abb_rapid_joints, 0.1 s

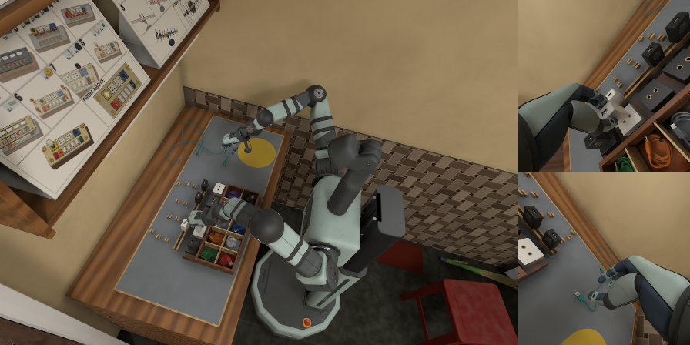R joints 149 52 36 118 51 5 -32, 503 -286 161, 1 1 -100, 100 -1 1, 11, tips 13 23 104, 13 57 105, 5 36 62, -8 33 56. L joints 142 1 31 111 27 4 6, 525 70 116, 0 0 -100, -100 7 0, 17, tips 13 -26 104, 20 -55 106, 5 -55 105, -8 -36 47. Torso joints 638. Base. Camera 292 559 1224, 4 -59 -81, -97 -21 10
T_ROB_R: MoveAbsJ [148.9,52.5,35.7,117.8,51.3,4.7,-32.0], vmax, fine, tool0;
T_ROB_R: g_MoveTo 11.4;
T_ROB_R: Set_thumb [12.9,22.5,104.4];
T_ROB_R: Set_index [12.9,56.6,105.5];
T_ROB_R: Set_middle [5.1,36.5,62.1];
T_ROB_R: Set_ring [-8.1,33.4,55.6];
T_ROB_L: MoveAbsJ [142.3,1.2,30.5,111.5,27.3,4.0,6.3], vmax, fine, tool0;
T_ROB_L: g_MoveTo 16.9;
T_ROB_L: Set_thumb [13.0,-25.6,104.4];
T_ROB_L: Set_index [20.3,-54.9,105.6];
T_ROB_L: Set_middle [5.3,-55.4,105.1];
T_ROB_L: Set_ring [-8.2,-35.7,46.6];
Set_torso [638.4];
Set_base [0.0,0.0,0.0];

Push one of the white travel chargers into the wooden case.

T_ROB_R: g_MoveTo 11.8;
T_ROB_R: Set_thumb [13.1,22.6,104.4];
T_ROB_R: Set_index [12.7,57.1,105.4];
T_ROB_R: Set_middle [4.7,36.7,61.5];
T_ROB_R: Set_ring [-8.1,33.4,55.7];
T_ROB_L: MoveAbsJ [142.2,1.5,30.4,111.7,27.0,4.5,6.0], vmax, fine, tool0;
T_ROB_L: g_MoveTo 2.1;
T_ROB_L: Set_thumb [14.8,-42.1,99.0];
T_ROB_L: Set_index [18.8,-45.3,102.7];
T_ROB_L: Set_middle [4.9,-47.5,102.2];
T_ROB_L: Set_ring [-8.2,-35.3,47.0];
